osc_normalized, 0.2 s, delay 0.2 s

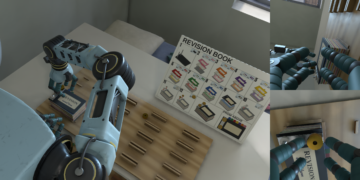R 413 126 88, 0 0 -100, 98 -19 0, 30, tips 18 -23 131, 19 23 132, -19 22 131, -19 -22 131. L 266 45 105, 99 -7 -10, -11 -17 -98, 17, tips 19 17 131, 19 -16 131, -19 -16 131, -19 16 131. Base. Camera -67 -373 897, 60 24 -77, 47 -88 9

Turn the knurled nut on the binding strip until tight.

[0.039, 0.026, 0.004, 0.012, -0.001, 0.631, 0.47, 0.000, 0.000, 0.000, 0.000, 0.000, 0.000, 0.000, 0.000, 0.000, 0.000, 0.000, 0.000, 0.000, 0.000, 0.000, 0.000, 0.000, 0.000, 0.70, 0.000, 0.000, 0.000, 0.000, 0.000, 0.000, 0.000, 0.000, 0.000, 0.000, 0.000, 0.000, 0.000, 0.000, 0.000]
